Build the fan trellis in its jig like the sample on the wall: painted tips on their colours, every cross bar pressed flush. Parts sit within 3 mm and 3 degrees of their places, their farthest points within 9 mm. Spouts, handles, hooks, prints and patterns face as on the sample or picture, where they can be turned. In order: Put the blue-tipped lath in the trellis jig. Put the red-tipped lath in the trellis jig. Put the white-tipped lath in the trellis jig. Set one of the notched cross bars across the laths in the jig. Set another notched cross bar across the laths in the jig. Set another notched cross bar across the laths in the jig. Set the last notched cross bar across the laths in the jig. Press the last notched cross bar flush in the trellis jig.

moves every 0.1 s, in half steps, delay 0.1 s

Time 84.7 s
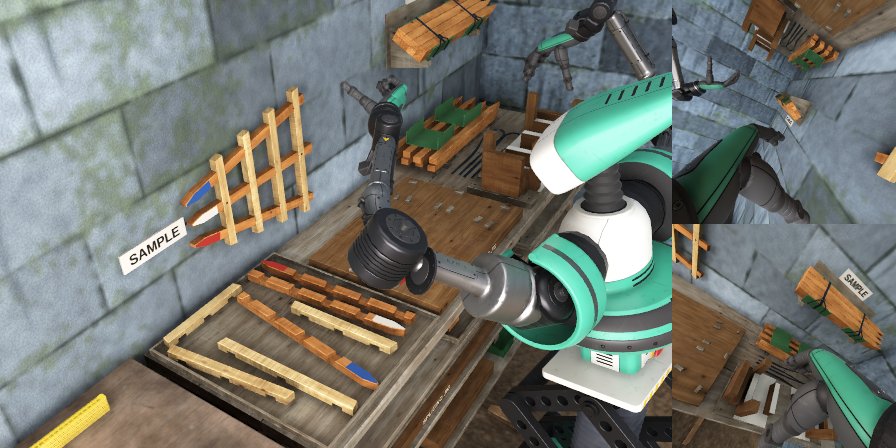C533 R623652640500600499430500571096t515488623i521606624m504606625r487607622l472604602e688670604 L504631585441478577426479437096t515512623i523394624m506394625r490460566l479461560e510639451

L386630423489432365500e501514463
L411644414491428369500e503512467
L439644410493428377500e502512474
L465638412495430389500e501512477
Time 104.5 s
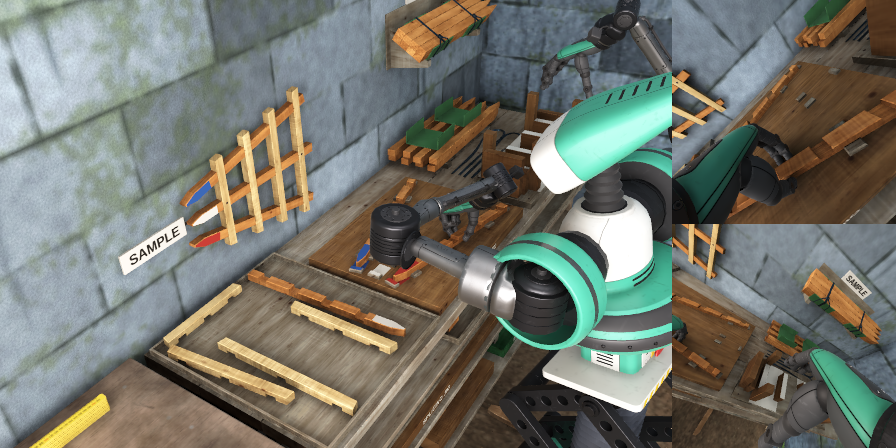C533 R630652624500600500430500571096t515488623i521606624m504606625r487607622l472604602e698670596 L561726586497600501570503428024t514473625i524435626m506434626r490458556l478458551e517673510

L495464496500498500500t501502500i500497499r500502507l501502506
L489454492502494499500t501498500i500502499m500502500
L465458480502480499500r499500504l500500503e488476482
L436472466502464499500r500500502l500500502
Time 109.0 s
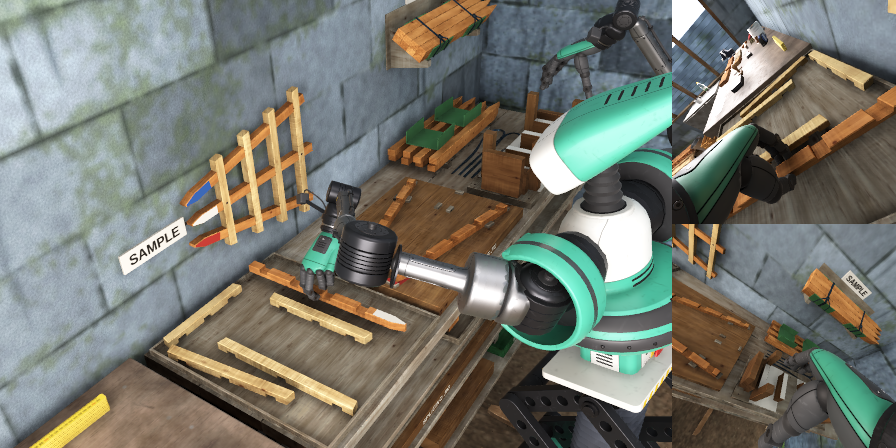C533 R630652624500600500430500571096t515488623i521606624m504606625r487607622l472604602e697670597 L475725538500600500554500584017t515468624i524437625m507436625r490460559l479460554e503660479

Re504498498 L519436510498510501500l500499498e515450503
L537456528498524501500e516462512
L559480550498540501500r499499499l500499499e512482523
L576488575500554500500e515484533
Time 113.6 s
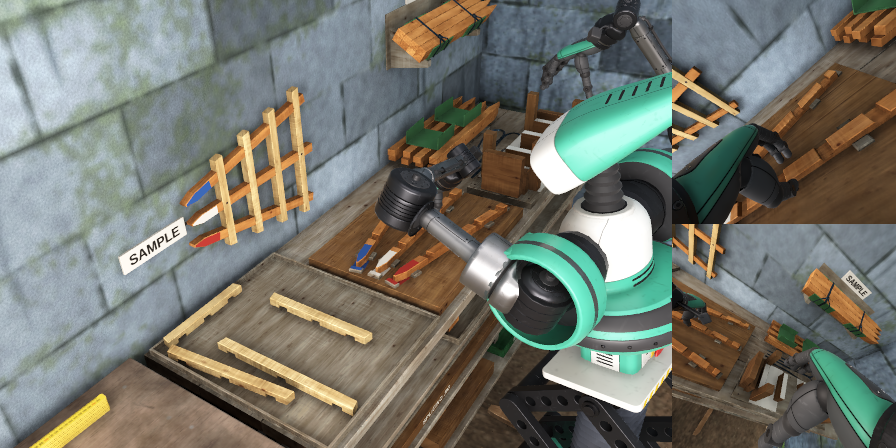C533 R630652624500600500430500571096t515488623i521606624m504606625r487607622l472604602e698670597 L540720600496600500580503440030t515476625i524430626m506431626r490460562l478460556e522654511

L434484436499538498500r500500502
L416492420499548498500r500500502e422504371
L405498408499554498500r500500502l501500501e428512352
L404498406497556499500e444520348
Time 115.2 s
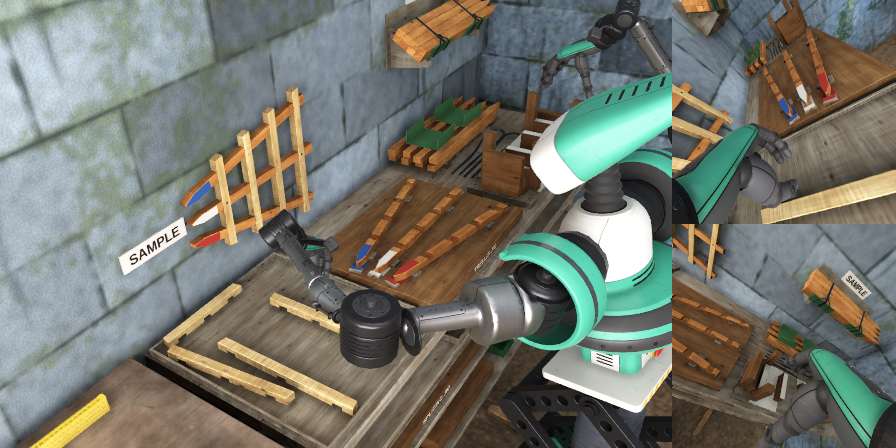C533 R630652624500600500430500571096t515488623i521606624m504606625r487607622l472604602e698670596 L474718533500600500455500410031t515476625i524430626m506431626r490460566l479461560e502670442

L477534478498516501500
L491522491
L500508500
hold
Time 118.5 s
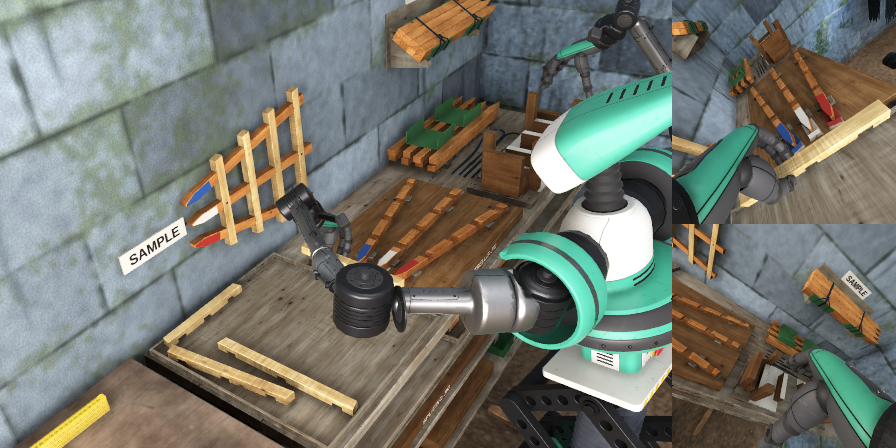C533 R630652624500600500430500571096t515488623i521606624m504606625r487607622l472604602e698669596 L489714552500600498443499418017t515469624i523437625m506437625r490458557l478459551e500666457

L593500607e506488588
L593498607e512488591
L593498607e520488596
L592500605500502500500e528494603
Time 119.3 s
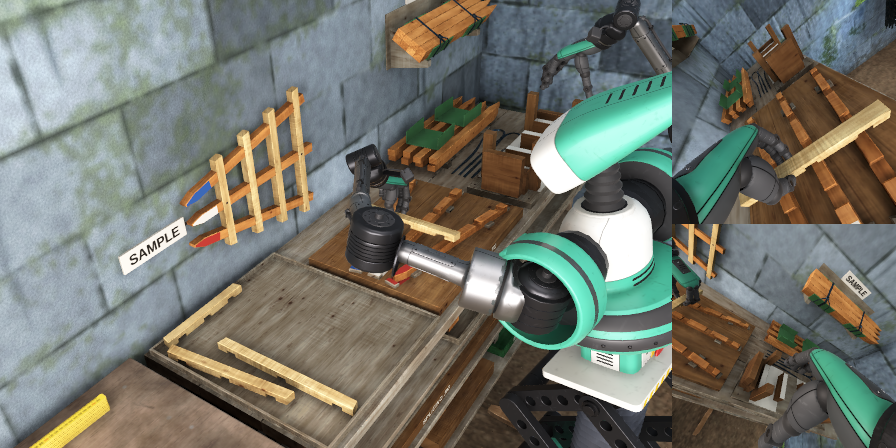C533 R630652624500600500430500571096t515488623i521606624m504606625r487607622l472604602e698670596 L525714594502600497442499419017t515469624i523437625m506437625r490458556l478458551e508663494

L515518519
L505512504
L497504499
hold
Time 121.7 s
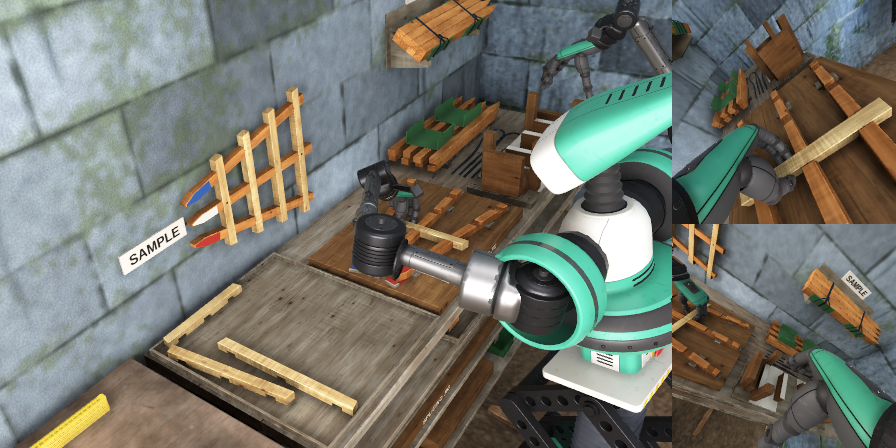C533 R630652624500600500430500571096t515488623i521606624m504606625r487607622l472604602e698670596 L530727599503600501442503419016t515469624i524438625m507438625r490457556l478458551e509670498

hold
L499508498
L499502498
L499498498
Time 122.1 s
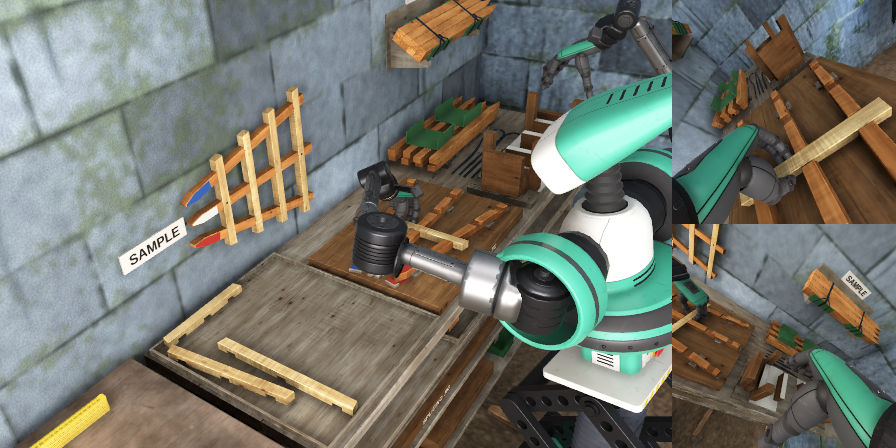C533 R630652624500600500430500571096t515488623i521606624m504606625r487607622l472604602e698670596 L530727599503600502442503419016t515469624i524438625m507438625r490457556l478458551e509669498

L499494498
L499492498
hold
L500496500
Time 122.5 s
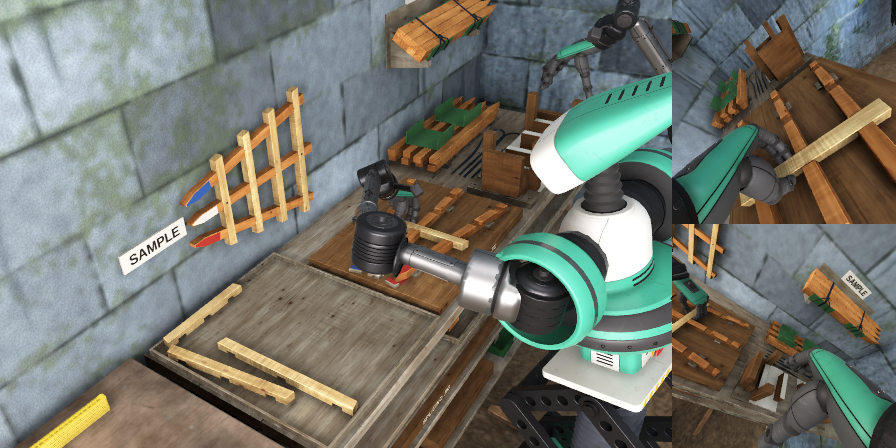C533 R630652624500600500430500571096t515488623i521606624m504606625r487607622l472604602e698670596 L530726599503600501441503419016t515469624i524438625m507438625r490457556l478458551e509669498

hold
hold
hold
L500500500
L500504500t502479493i499510497m499510496
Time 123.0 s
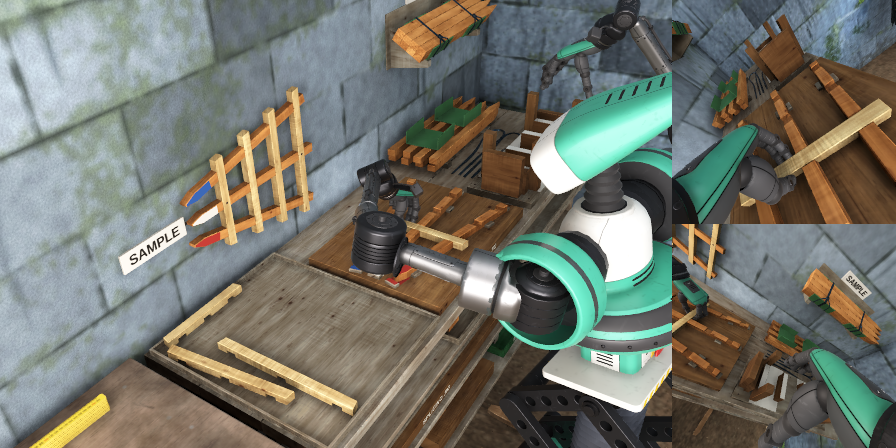C533 R630652624500600500430500571096t515488623i521606624m504606625r487607622l472604602e698670596 L529726599503600501442503419016t515469624i524438625m507438625r490457556l478458551e509669498

L500506500t501493498i500503499m500503499
Lt500501500i500499500m500499500
Lt500501500m500499500
Lt500502500i499498500m500498500
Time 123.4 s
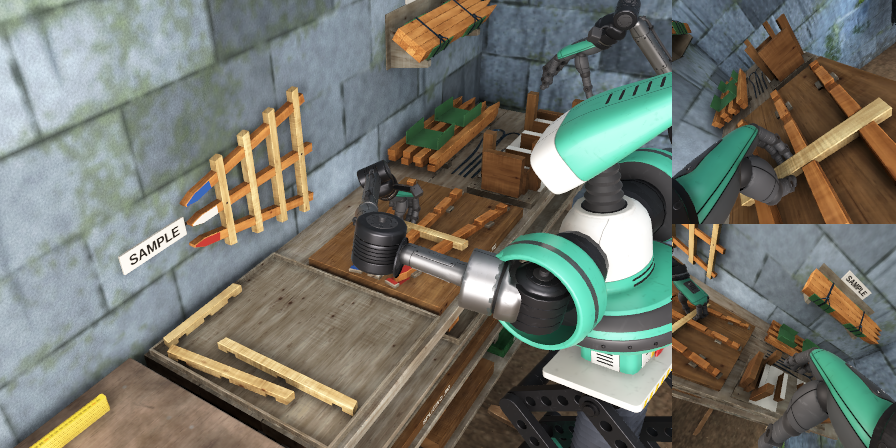C533 R630652624500600500430500571096t515488623i521606624m504606625r487607622l472604602e698670596 L529727599503600501441503419020t515471624i524436625m507436625r490457556l478458551e509669499

L499500498t500502500i500498500m500498500
L499496498t500505500i500495500m500495500r500501501l500501501
L500488500r500500503
L502480499r500501504l501502505
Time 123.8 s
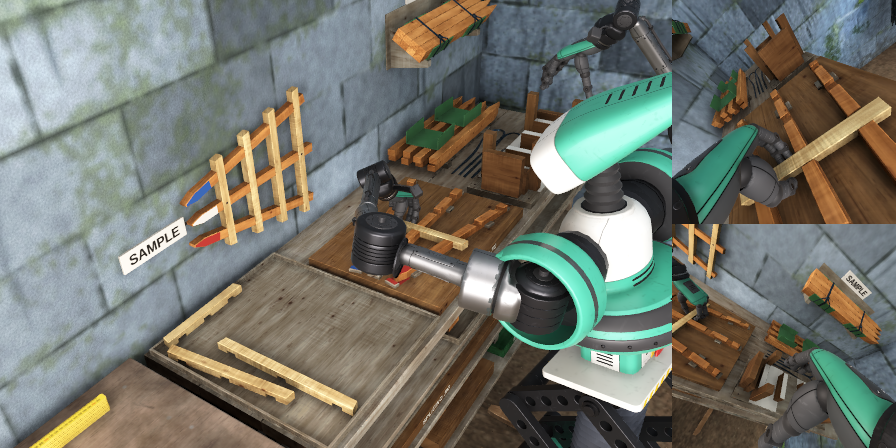C533 R630652624500600500430500571096t515488623i521606624m504606625r487607622l472604602e698670596 L529727599503600501441503419025t515473624i524433625m507433625r490457556l478458551e509669498

L498464496r500501503l501501503
L493452490r500503504l501501506
L478456471r500502504
L460470446498498501500r500502503l500501504e478480446
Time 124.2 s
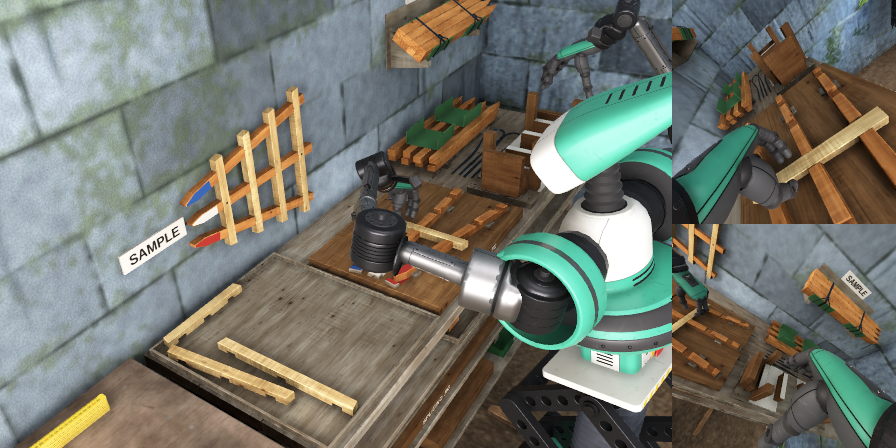C533 R630652624500600500430500571096t515488623i521606624m504606625r487607622l472604602e698670596 L528719598503600501441503419031t515476624i524431625m507431625r490460562l479461557e508667497

L437484420r500500502e469486421
L425494402498498501500r500500502e468492406
L417500392498498501500e470506393
L417500390498496501500r500499501e478510394
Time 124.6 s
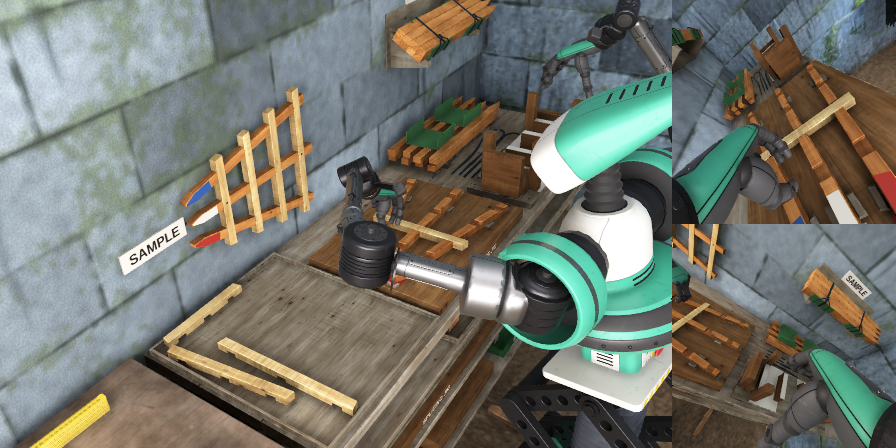C533 R630652624500600500430500571096t515488623i521606624m504606625r487607622l472604602e698669596 L516716582502600501443502418031t515476624i524431625m507431625r490460565l478461560e503664483

L417500390e486512397
L416500389498498501500e493512402
L416500389498498501500e500510407
L414500390498496501500e506510413
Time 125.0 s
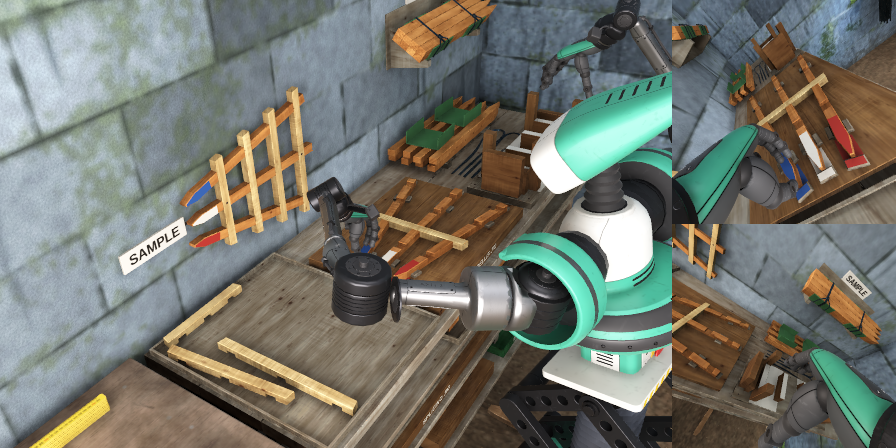C533 R630652624500600500430500571096t515488623i521606624m504606625r487607622l472604602e698670596 L500716560501600501445502417031t515476624i524431625m507431625r490460566l478461560e500666462

L415500391e509512423
L415500391498496501500e513512427
L415500391e515510435
L415496391498496501500
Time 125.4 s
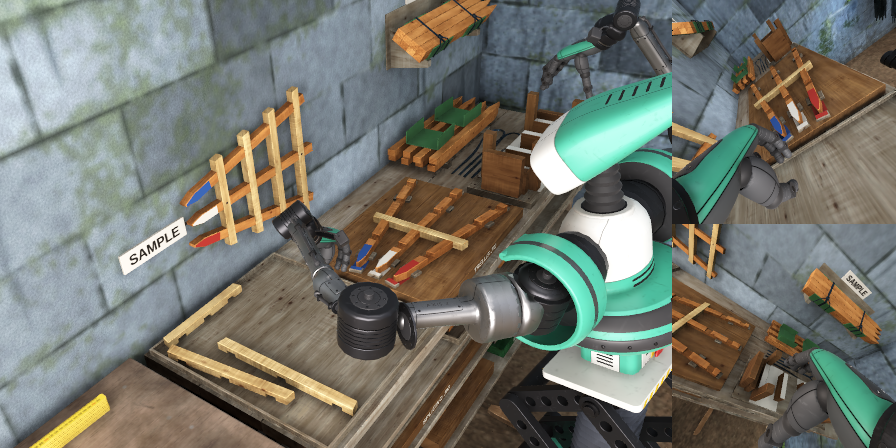C533 R630652624500600500430500571096t515488623i521606624m504606625r487607622l472604602e698670596 L483716538501600501447501415031t515476624i524431625m507431625r490460566l478461560e501669446

L416500389
L417500390497496499500
L417500390
L417500392498496501500
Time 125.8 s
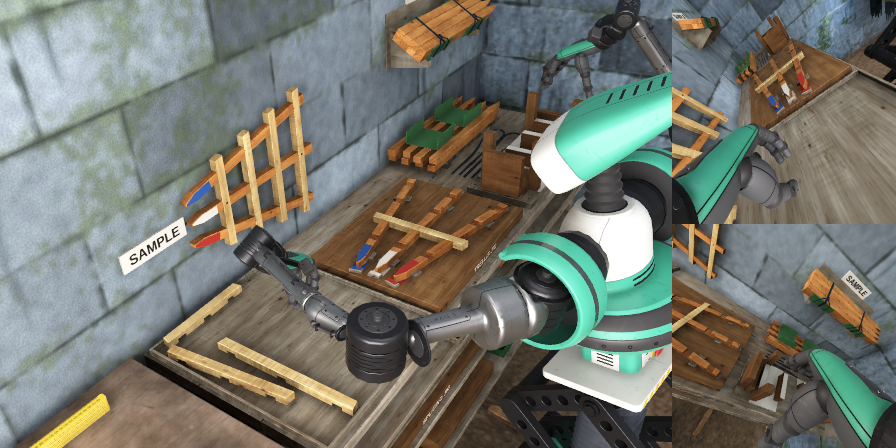C533 R630652624500600500430500571096t515488623i521606624m504606625r487607622l472604602e698669596 L466716516501600501449501414031t515476624i524431625m507431625r490460566l478461560e504671435

L417498390e505498488
L417500392498496501500e499494503
L418506394
L423516403498498501500
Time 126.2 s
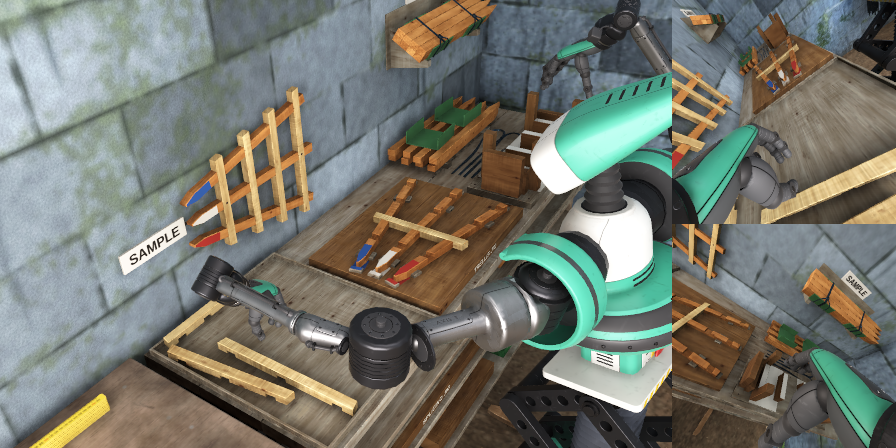C533 R630652624500600500430500571096t515488623i521606624m504606625r487607622l472604602e698670596 L450716494501600501451501413031t515476624i524431625m507431625r490460566l478461560e505671433

L439532424
L458540447496498502500
L479538473
L490524490
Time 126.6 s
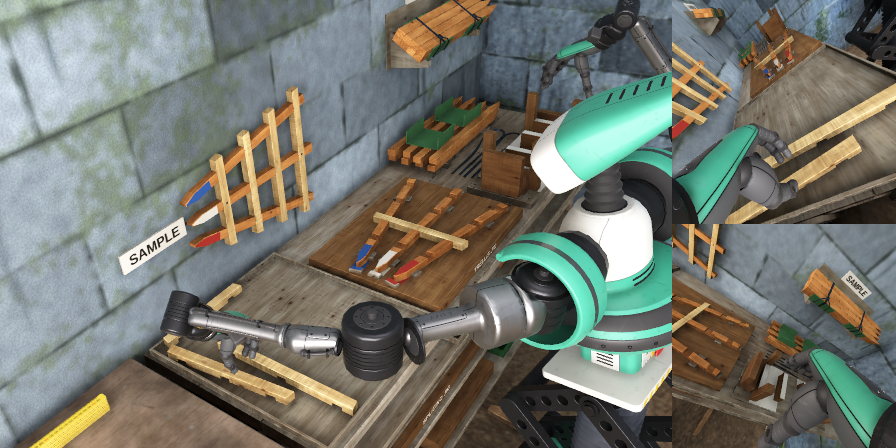C533 R630652624500600500430500571096t515488623i521606624m504606625r487607622l472604602e698669596 L439723479500600500452500412031t515476624i524431625m507431625r490460566l478461560e503673438

L497510499
hold
hold
hold
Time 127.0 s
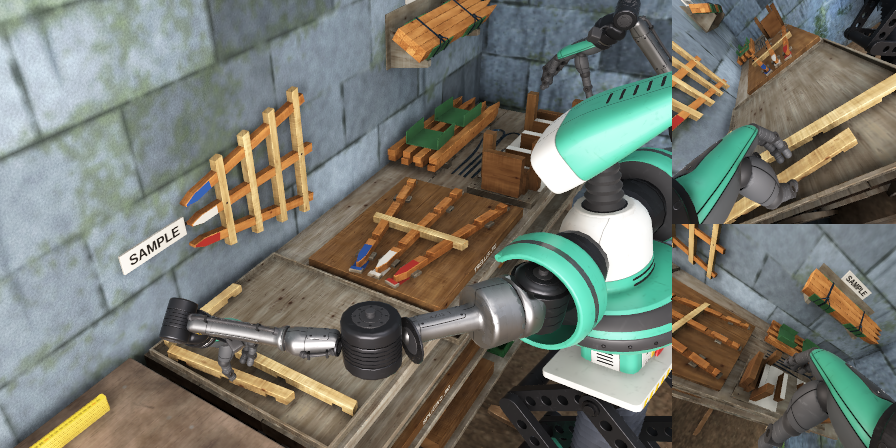C533 R630652624500600500430500571096t515488623i521606624m504606625r487607622l472604602e698669596 L439725478500600499452499412031t515476624i524431625m507431625r490460566l478461560e503674440

hold
L501500502
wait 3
L500504500
L501510497502500499500
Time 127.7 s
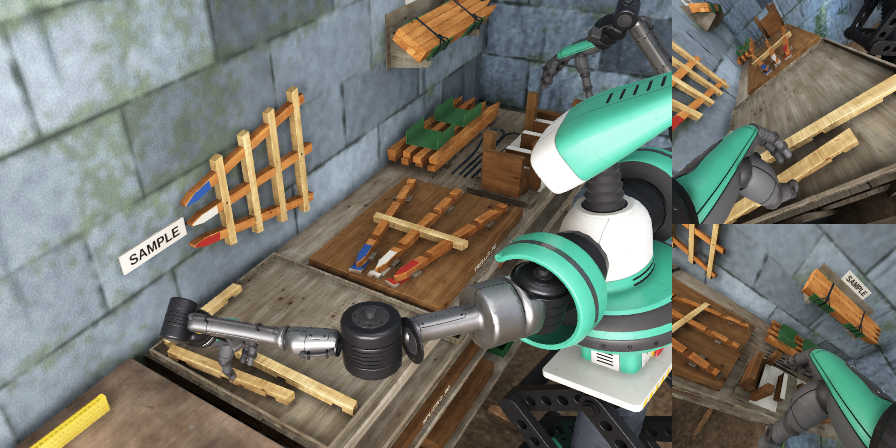C533 R630652624500600500430500571096t515488623i521606624m504606625r487607622l472604602e698669596 L439725479500600499452499412031t515476624i524431625m507431625r490460566l478461560e503674440

L501524497
L499534498t500497500i500503500m499503500
L500530500t500495500i500505500m499505500
L501520502t500495500i500505500m500505500
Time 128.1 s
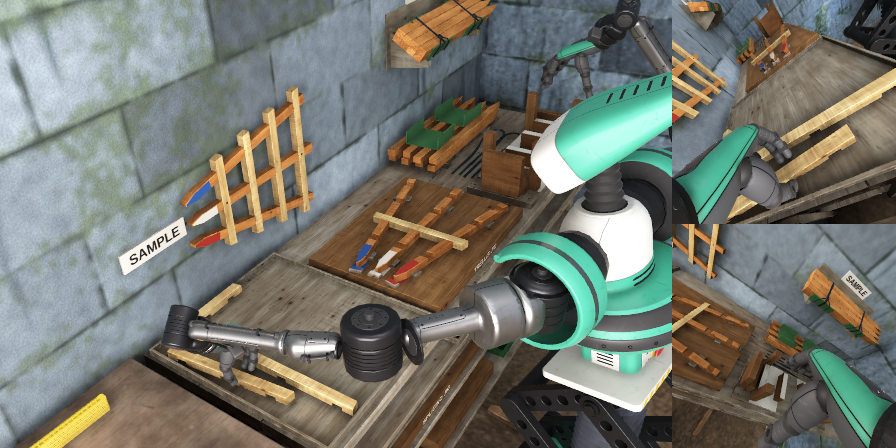C533 R630652624500600500430500571096t515488623i521606624m504606625r487607622l472604602e698669596 L439729478500600500452500412030t515476624i524431625m507431625r490460566l478461560e503675440

Lt500495500i500505500m500505500
Lt500496500i500505500m500505500
L500500500t500501500i500503500m500501500
Lt501493498i499503499m500503498l501500499
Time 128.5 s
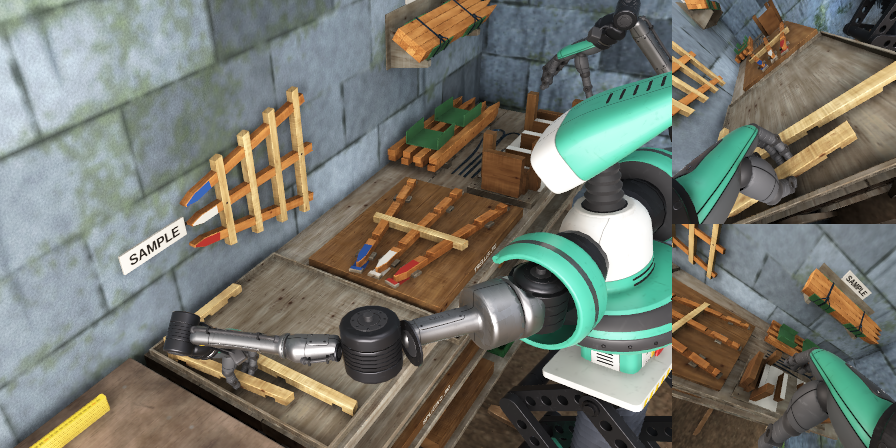C533 R630652624500600500430500571096t515488623i521606624m504606625r487607622l472604602e698669596 L439732479500600500452500412020t515471625i524437626m506437626r490460566l478461560e503676440

Lt502484495i499506498m500506497r500500497l501500497
Lt502478493i498508497m499509496
L500498500t502480494r500500497l501500497
L500492500t502480494i498510497r500500497l501499497
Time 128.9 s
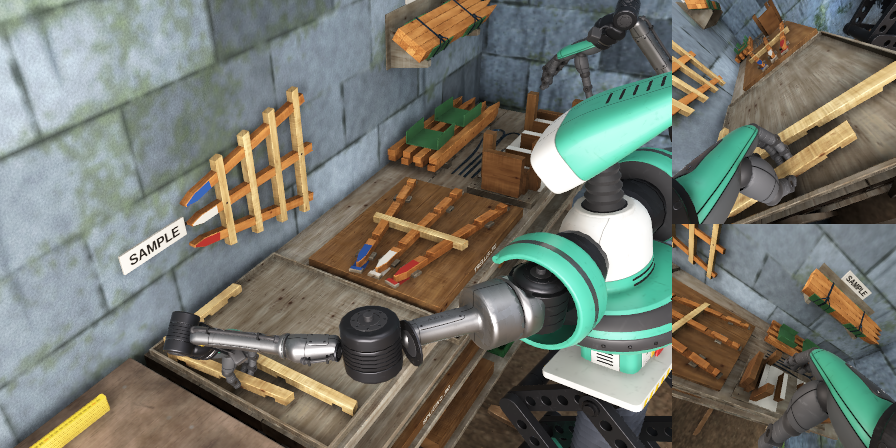C533 R630652624500600500430500571096t515488623i521606624m504606625r487607622l472604602e698669596 L439732479500600500452500412017t515470624i523438625m506438625r490460563l479461557e503676440

L500484500m500510496
L500462500r500500497l500500498
L502440499r500500497l500500498
L503426501e505472493
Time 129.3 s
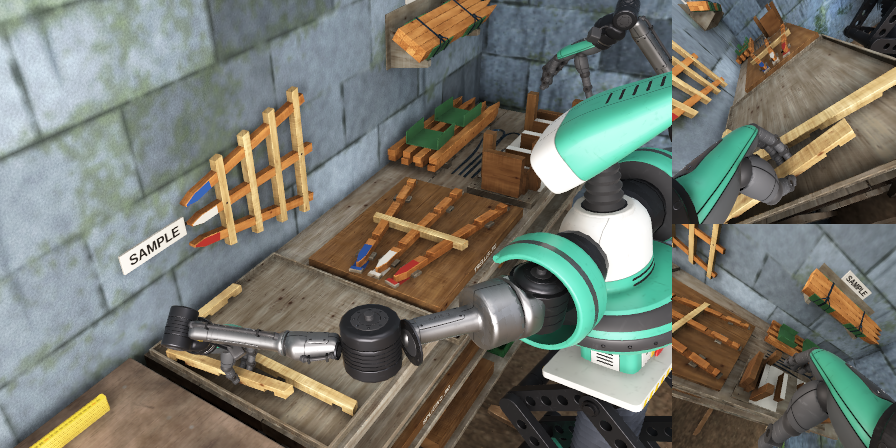C533 R630652624500600500430500571096t515488623i521606624m504606625r487607622l472604602e698669596 L438727479500600500452500412017t515469624i523438626m506438625r490460560l479461554e503675440

L508428507e503472494
L522446524r499499498l500499499
L542466545500502500500
L565486567
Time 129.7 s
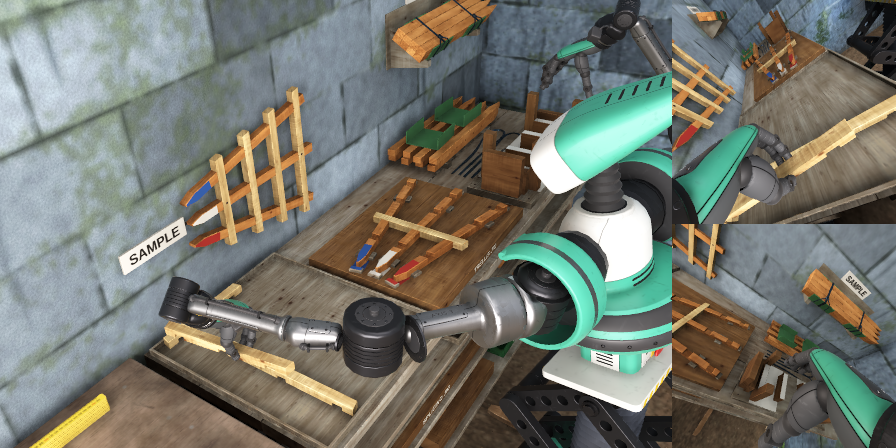C533 R630652624500600500430500571096t515488623i521606624m504606625r487607622l472604602e698670596 L441715482500600500452500412017t515469624i523438626m506438625r490459557l479460552e503671438

L581492588501502502500r500499499l500499499
L591498599501502502500
L595500601
L595500601502502499500t501481493r500498499e502496495
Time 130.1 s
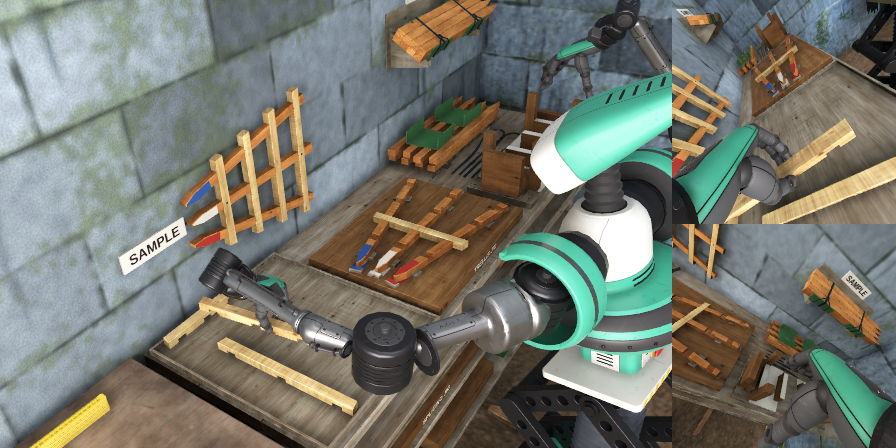C533 R630652624500600500430500571096t515488623i521606624m504606625r487607622l472604602e698670596 L457714499499600499451499413017t515469624i523438626m506438625r490458556l478459551e507672430

L595500601502504499500e496490509
L595498601
L596500603502502499500
L596500603502502499500
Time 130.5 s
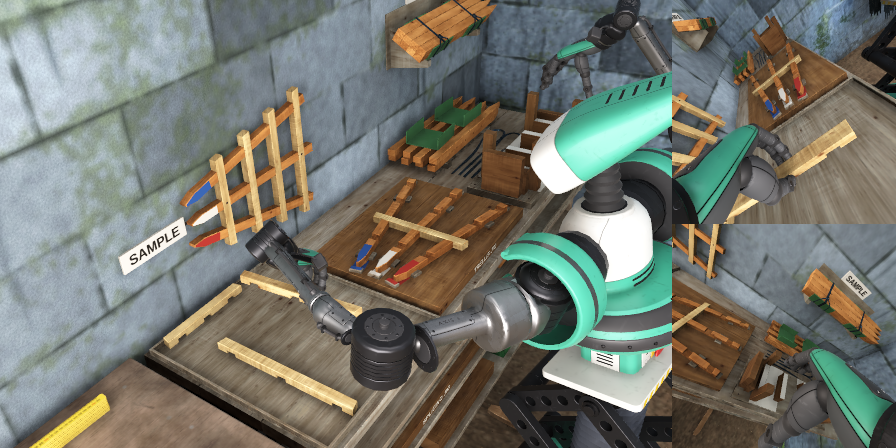C533 R630652624500600500430500571096t515488623i521606624m504606625r487607622l472604602e698670596 L476714519499600499449499414017t514469624i523438626m506438625r490457556l478459551e506670431

L595500601503504501500e484486542
L595500601e483484552
L595500601e482482564
Re500500500 L596500603500502500500e483484575
